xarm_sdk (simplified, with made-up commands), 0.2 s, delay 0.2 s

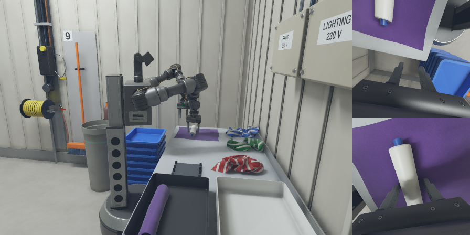R 460 0 21, 0 0 -100, 96 -29 0, 64. L 420 205 82, 0 0 -100, -96 29 0, 40. Base. Camera 72 -1623 558, 15 96 -25, 99 -15 1
right.set_servo_cartesian([459.6, -0.4, 21.3, 179.9, 0.0, 73.1])
right.set_gripper_position(491)
left.set_servo_cartesian([420.0, 204.8, 82.5, 179.8, 0.2, -107.1])
left.set_gripper_position(308)
base.move(0.0, 0.0, 0.0)

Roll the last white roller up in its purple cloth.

right.set_servo_cartesian([459.8, -0.3, 35.3, 179.9, 0.0, 73.0])
left.set_servo_cartesian([420.1, 203.9, 81.2, 179.8, 0.2, -107.1])
